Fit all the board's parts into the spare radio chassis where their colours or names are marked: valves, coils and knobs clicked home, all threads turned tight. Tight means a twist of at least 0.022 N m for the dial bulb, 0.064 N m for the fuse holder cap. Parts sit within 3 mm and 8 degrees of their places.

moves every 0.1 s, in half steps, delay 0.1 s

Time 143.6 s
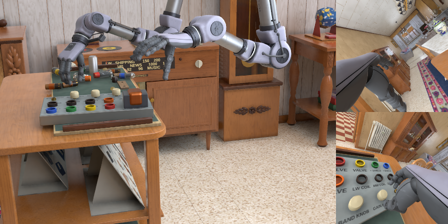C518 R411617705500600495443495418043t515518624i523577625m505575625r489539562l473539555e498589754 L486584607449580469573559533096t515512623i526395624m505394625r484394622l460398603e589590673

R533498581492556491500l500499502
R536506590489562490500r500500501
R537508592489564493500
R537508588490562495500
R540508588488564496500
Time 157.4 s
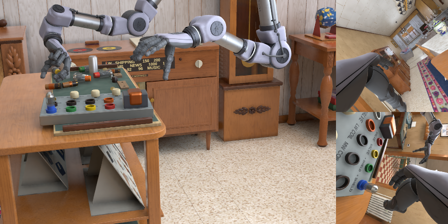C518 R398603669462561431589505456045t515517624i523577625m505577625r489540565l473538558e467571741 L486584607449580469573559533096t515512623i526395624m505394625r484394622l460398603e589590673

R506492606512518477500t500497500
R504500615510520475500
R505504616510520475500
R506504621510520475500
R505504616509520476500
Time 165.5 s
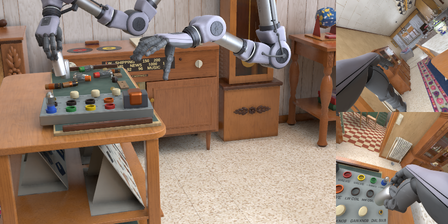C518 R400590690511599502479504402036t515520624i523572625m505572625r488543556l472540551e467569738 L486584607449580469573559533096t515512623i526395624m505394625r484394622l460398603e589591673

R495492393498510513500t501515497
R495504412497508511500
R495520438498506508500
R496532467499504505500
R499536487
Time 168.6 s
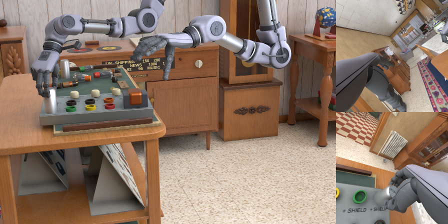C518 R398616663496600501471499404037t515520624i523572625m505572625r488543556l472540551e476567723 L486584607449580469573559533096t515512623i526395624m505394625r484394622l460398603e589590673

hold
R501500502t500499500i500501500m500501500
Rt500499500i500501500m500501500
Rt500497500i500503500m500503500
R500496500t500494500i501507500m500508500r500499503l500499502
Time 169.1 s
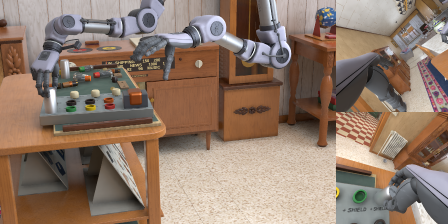C518 R398616664496600501470500404041t515518624i523573625m505573625r488543556l472540551e476567723 L486584607449580469573559533096t515512623i526395624m505394625r484394622l460398603e589590673

R500482500t500495500r500499505l500499504
R500464500r500499505l500499505
R501448502499502498500r500499505l500499505
R501440509499504498500t500504500i500498500m500498500r500498506l500499505
R504442526497510499500t500502500i500500501m500499500l500499504
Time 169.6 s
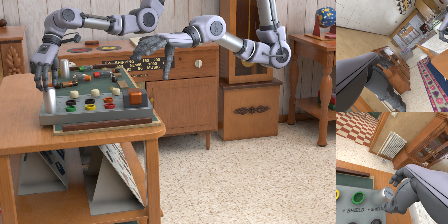C518 R398609664496600500470499405053t515513624i524580625m505581625r488542561l473539556e476566722 L486584607449580469573559533096t515512623i526395624m505394625r484394622l460398603e589590673

R509452546493516497500t500507499i500498500m500497499r500499502l500499502
R515478575491526494500t500501500i500499500m500498500r500500501
R518500599489536493500i500499500m500499500
R522514613487542494500t500505500i500497500m500497500r500500499
R521518616485544495500t500501500i500499500m500499500r500500501
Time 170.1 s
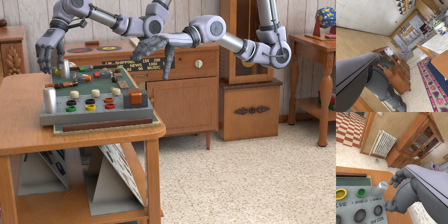C518 R400599676498600495455495411046t515517624i523578625m505579625r489540566l473537559e483576731 L486584607449580469573559533096t515512623i526395624m505394625r484394622l460398603e589590672

R521518616484544496500t500503500i500498500m500498500r500500499
R523518619485544498500t500498500r500500501
R524518616486544499500
R524518616484544500500
R524518616484544500500
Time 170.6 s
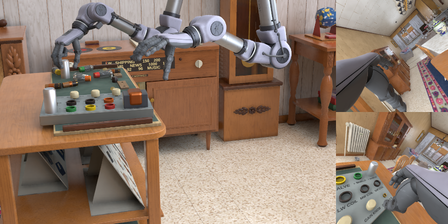C518 R407604710495598480420484442043t515518624i523576625m505576625r489540566l473537559e499590759 L486584607449580469573559533096t515512623i526395624m505394625r484394622l460398603e589590672

R525518618485546502500
R524518616486546504500
R524518616485546507500
R523518608488542507500
R522516597488540507500
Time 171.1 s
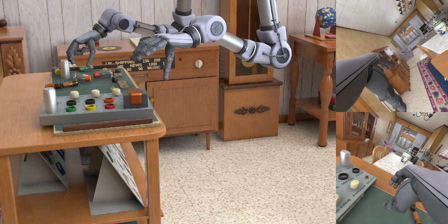C518 R413608742481594471404476483044t515518624i523576625m505576625r489540566l473537559e517588795 L486584607449580469573559533096t515512623i526395624m505394625r484394622l460398603e589590672

R518514587490536506500
R518514583493534507500
R516514577493532507500
R517514570493530507500
R515512571493530507500
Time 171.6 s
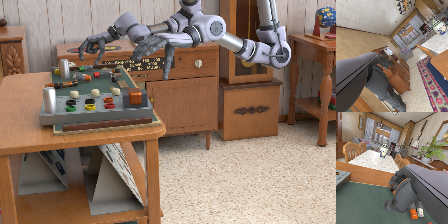C518 R418611766466589471406470517044t515518624i523576625m505576625r489540566l473537559e527574820 L486584607449580469573559533096t515512623i526395624m505394625r484394622l460398603e589590672

R516512577494532509500
R517512581492536510500
R521516588492540510500
R523518599493544511500
R523518608494546513500
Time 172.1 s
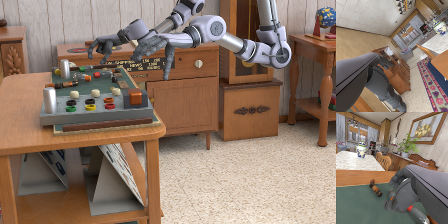C518 R423614787451584479419465547044t515518624i523576625m505576625r489540566l473537559e529561834 L486584607449580469573559533096t515512623i526395624m505394625r484394622l460398603e589590672

R522516606495546515500
R522516597495544515500
R518526580497538511500
R513536555499526505500
R507542531498516504500
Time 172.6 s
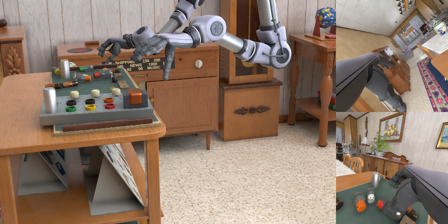C518 R428619815436577498449459576044t515518624i523576625m505576625r489540566l473537559e531556837 L486584607449580469573559533096t515512623i526395624m505394625r484394622l460398603e589590673

R503536512
R501522502
R500508500
hold
hold
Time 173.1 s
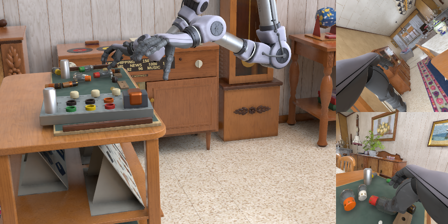C518 R429626819434575501455459579044t515518624i523576625m505576625r489540566l473537559e533561832 L486584607449580469573559533096t515512623i526395624m505394625r484394622l460398603e589590673

R498514501502502499500
R497530499502504499500
R498538497501504497500
R499540498t500501500i500498500m500498500
R500534500t500505500i500495500m500495500
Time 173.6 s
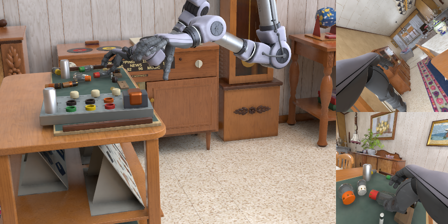C518 R429633819435576503456459580044t515518624i523576625m505576625r489540566l473537559e534566828 L486584607449580469573559533096t515512623i526395624m505394625r484394622l460398603e589590673

R501526502500502500500
R501514502i500495500m500495500
Rt500504500i500495500m500495500
R500500500t500499500i500499500m500499500
Rt501515497i499493498m500493498r500500498l500500499
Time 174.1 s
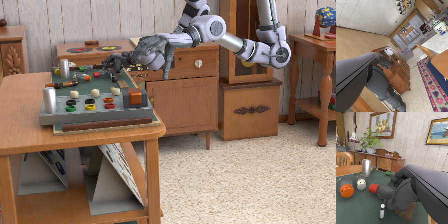C518 R429637819435576504457459580034t515522624i523570626m505571626r489540566l473537559e534570824 L486584607449580469573559533096t515512623i526395624m505394625r484394622l460398603e589590673

Rt503530490i499486496m500487495r500500497l500500498
Rt503532489i499485495m500485494l500500497
Rt503529491i499485496r500500497
Ri499484496m500484494r500500497l500500498
R500498500m500485495l500500498
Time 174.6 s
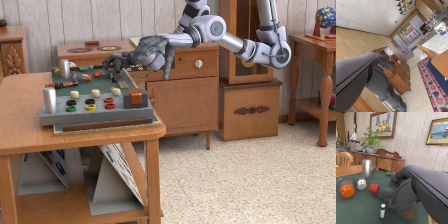C518 R429637819436576504457459580031t515524624i523570625m505571625r489540563l473537556e534570824 L486584607449580469573559533096t515512623i526395624m505394625r484394622l460398603e589590673

R500486500i499485496r500500497l500500498
R500472500
R498464501r500501497l500501498
R498468501
R500480500
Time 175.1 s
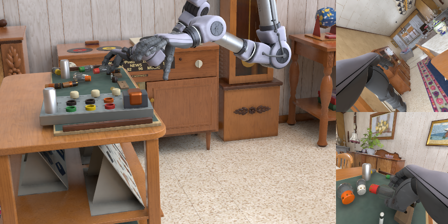C518 R429631819436576504457459580031t515524624i522569625m505570625r488541558l473538553e534567827 L486584607449580469573559533096t515512623i526395624m505394625r484394622l460398603e589590673

Rr500501498l500501498
hold
hold
R501490486502498496500r500501499l500501499
R504480467506496491500
R506468445511494484500
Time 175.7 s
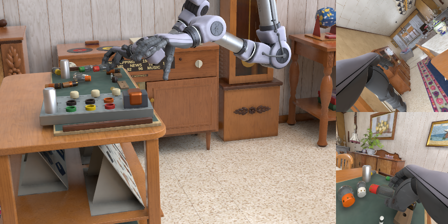C518 R429630819436577504456459580031t515524624i522569625m505570625r488542556l472539551e534565828 L486584607449580469573559533096t515512623i526395624m505394625r484394622l460398603e589590673

R506458426515492479500
R507456416515488475500
R506460414510484470500
R507464416508480467500
R507468419505478466500
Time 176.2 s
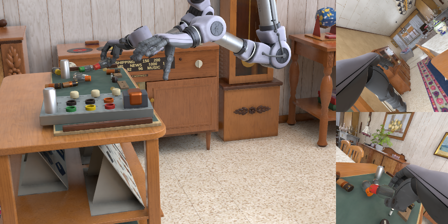C518 R431619798453588508440462570031t515524624i522569625m505570625r488543556l472540551e538573818 L486584607449580469573559533096t515512623i526395624m505394625r484394622l460398603e589590673

R506470417504474465500
R505472420502470461500
R505474420501462460500t503531489i499484495m500484494
R504476418500456458500t504534487i499482495m500482493
R504480422501450460500t505538484i498480493m500481492
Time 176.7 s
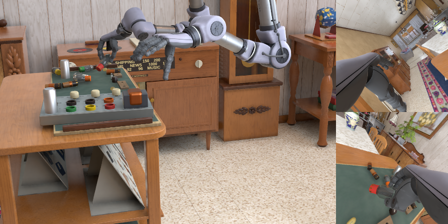C518 R434612776485599503414485550031t515524624i522569625m505570625r488543556l472540551e535585798 L486584607449580469573559533096t515512623i526395624m505394625r484394622l460398603e589590673

R504480425503444463500t505540483i498479493m500480492
R506482429502440468500
R506486433499438475500
R506488438497436480500
R506490440496436486500
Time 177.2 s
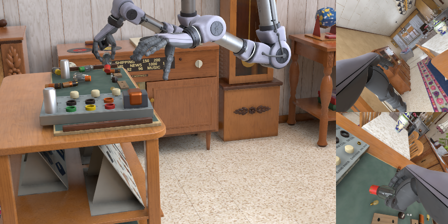C518 R437607755515599504401515499030t514525624i522569625m505570625r488543556l472540551e521591782 L486584607449580469573559533096t515512623i526395624m505394625r484394622l460398603e589590673

R506490440494436490500
R509492441492434495500
R509492441490432499500
R510492443489434502500
R510492443489434505500
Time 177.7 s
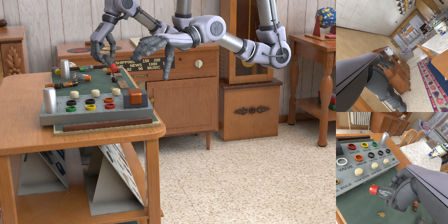C518 R439604739517598510421519441030t514525624i522569625m505570625r488543556l472540551e513592775 L486584607449580469573559533096t515512623i526395624m505394625r484394622l460398603e589590673

R511494442486436508500
R511496442486436511500
R511498444485438514500
R509498445482438516500
R510498447481442519500
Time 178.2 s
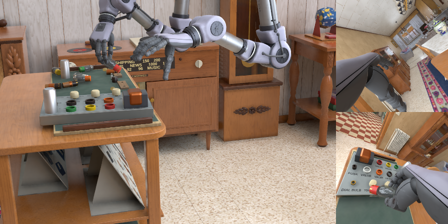C518 R441602723502600505470505405030t514525624i522569625m505570625r488543556l472540551e510592768 L486584607449580469573559533096t515512623i526395624m505394625r484394622l460398603e589590673

R509498450482444520500
R509500450481444523500
R509500450481446526500
R510500452481448526500
R509502450479448527500
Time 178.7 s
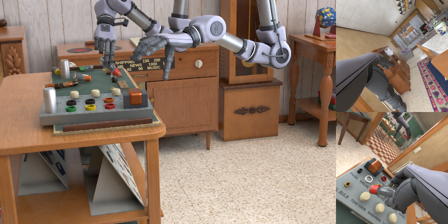C518 R443601709485598486520489403030t514525624i522569625m505570625r488543556l472540551e509592762 L486584607449580469573559533096t515512623i526395624m505394625r484394622l460398603e589590673

R508502448477446531500t507539483
R508502448475446532500
R508504448475448532500
R508508448475448532500
R506512445475448532500
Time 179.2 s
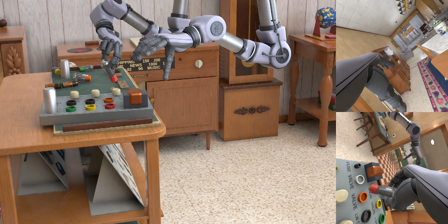C518 R445601694474586456568484428030t516525624i522569625m505570625r488543556l472540551e508591756 L486584607449580469573559533096t515512623i526395624m505394625r484394622l460398603e589590673

R507514442472448531500
R505518443473450528500
R504528453477458523500
R503538463480468517500
R502540480489482509500
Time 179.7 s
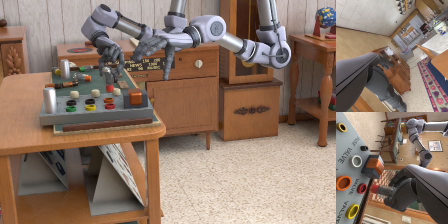C518 R447605676482562423597497475030t516524624i522569625m505570625r488543556l472540551e503589747 L486584607449580469573559533096t515512623i526395624m505394625r484394622l460398603e589590673

R500536493
R499520498498498501500t504539483
R500508500
hold
hold
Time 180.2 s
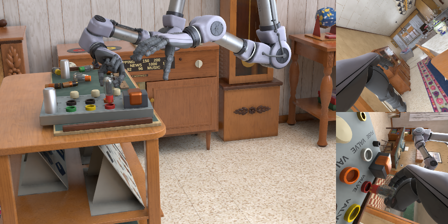C518 R447612673487557419599499484030t516524624i522569625m505570625r488543556l472540551e501588746 L486584607449580469573559533096t515512623i526395624m505394625r484394622l460398603e589590673

R502506499504500500500
R501514497507500503500
hold
hold
R499500503
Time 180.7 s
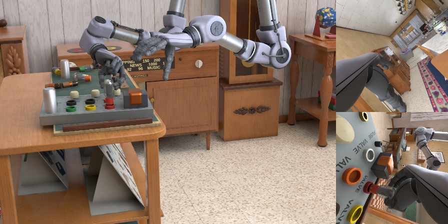C518 R447614673486559420599501484030t516525624i522569625m505570625r488543556l472540551e502588745 L486584607449580469573559533096t515512623i526395624m505394625r484394622l460398603e589590673

hold
R500502500
R500510500
R498516501
R499512503
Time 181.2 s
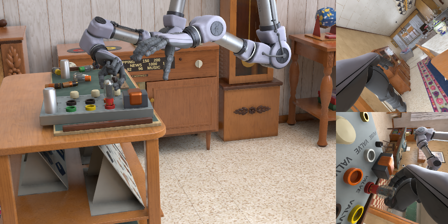C518 R447615673486559420599501483030t516525624i522569625m505570625r488543556l472540551e502588745 L486584607449580469573559533096t515512623i526395624m505394625r484394622l460398603e589590673

Rt503539483
hold
hold
R499506498
R500512500
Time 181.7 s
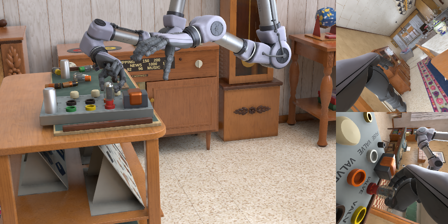C518 R447617673486559420599501483030t515525624i522569625m505570625r488543556l472540551e502588745 L486584607449580469573559533096t515512623i526395624m505394625r484394622l460398603e589590673

R501514502
R502518503
R503524505
R504528507
hold
